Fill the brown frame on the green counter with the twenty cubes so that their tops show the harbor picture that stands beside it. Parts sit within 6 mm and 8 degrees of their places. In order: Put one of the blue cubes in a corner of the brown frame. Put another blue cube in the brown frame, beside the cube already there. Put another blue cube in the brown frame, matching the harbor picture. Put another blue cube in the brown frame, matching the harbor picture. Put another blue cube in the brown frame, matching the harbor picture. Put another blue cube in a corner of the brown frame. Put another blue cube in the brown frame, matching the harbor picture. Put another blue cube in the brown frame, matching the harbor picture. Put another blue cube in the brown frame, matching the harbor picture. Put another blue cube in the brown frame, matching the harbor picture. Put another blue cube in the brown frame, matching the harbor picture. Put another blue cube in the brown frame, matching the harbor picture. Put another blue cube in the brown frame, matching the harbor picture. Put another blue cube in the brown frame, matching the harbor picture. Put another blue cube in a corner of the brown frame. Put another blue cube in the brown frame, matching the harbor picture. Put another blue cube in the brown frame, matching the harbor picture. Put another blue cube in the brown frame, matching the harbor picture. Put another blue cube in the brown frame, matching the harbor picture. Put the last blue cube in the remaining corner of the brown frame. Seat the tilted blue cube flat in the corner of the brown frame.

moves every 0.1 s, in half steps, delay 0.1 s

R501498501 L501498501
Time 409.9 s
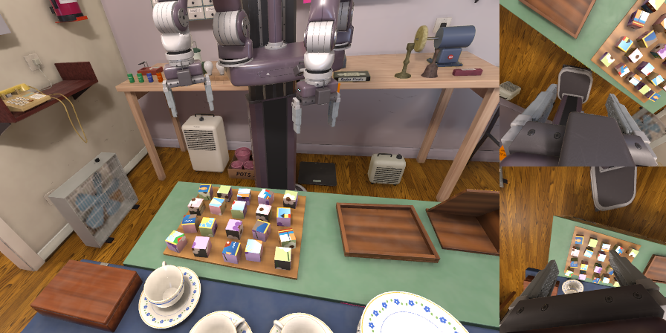C537 R457576420499600500598501522094e473464460 L542593414500600500402500480094e558484456

B503498495
B509492484
B518483468
B527475453
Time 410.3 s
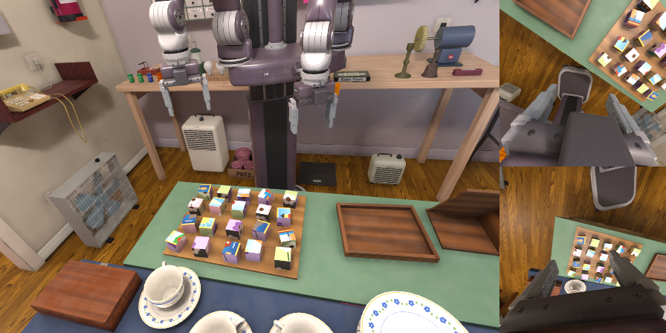C537 R453576420499600499598501519094e471465460 L538593411500600500402500483094e556484454

B533469440
B537465432
R497500500 L497500500 B539463429
B538463429
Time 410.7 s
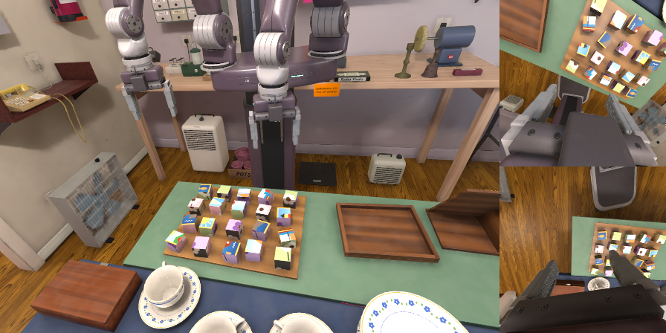C537 R422577418499600500600501498094e447465454 L504593392500600500400500503094e529484430

B535467435
B530472445
B524478457
B515486473
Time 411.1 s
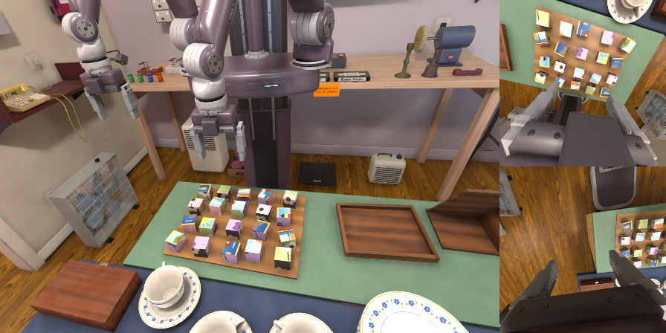C537 R399577422500600500599500483094e432464453 L476593383501600500402501518094e510483418

B506495489
hold
hold
hold
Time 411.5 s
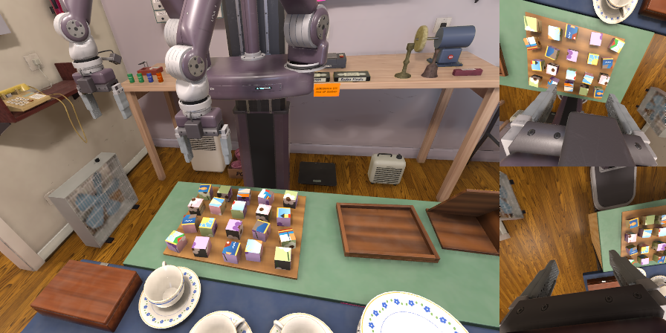C537 R395576423499600500598501480094e427464454 L471593383500600500402500522094e502483415

hold
hold
hold
hold
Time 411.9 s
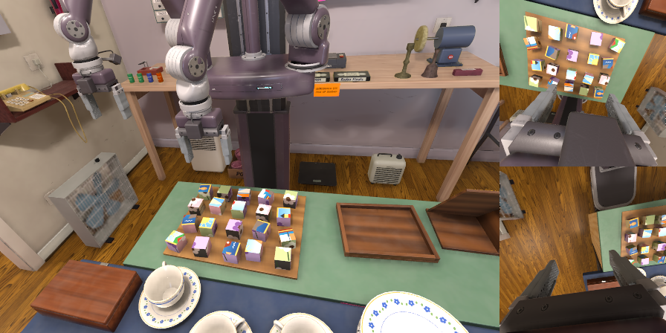C537 R394577423500600500598500480094e427465453 L470593382501600500402500522094e502484415

hold
hold
L506498500
L530490499500502500500
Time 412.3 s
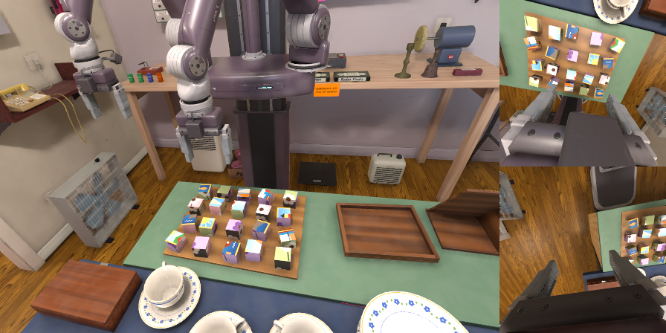C537 R395576423499600500598501480094e427464453 L471593382500600500402500522094e502484415

L559482498
L588474499500504500500
L605470496500504500500
L612468495500504500500
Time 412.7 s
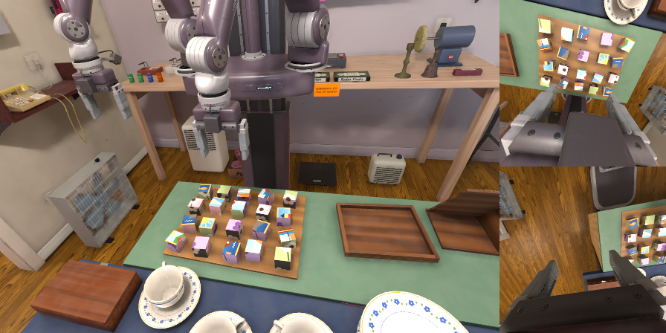C537 R395576423500600500598500480094e427464453 L484589382500600500403500524094e509479415

L612470495500506500500
L612468495500506497500
L612468495500506497500
L612468495
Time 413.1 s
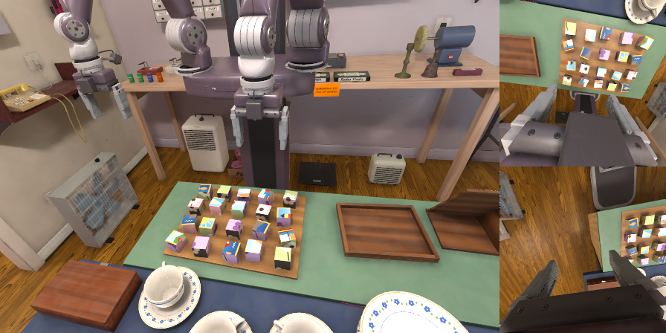C537 R395576423500600500598500480094e427465453 L507583380499600500404499527094e523471418

L613468496500504497500
L615468495500506497500
L615468495500506497500
L612468495500506497500
